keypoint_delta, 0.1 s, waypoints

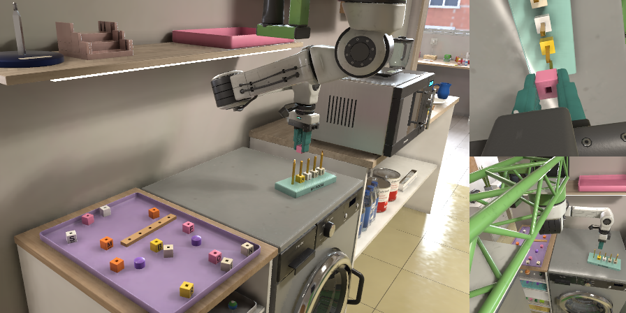R 244 467 1347, 0 100 -1, 66 -1 -76, 23. Base. Camera 624, 1 35 94, 100 -3 0

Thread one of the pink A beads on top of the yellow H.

R505500506505501494494501508 B500500500
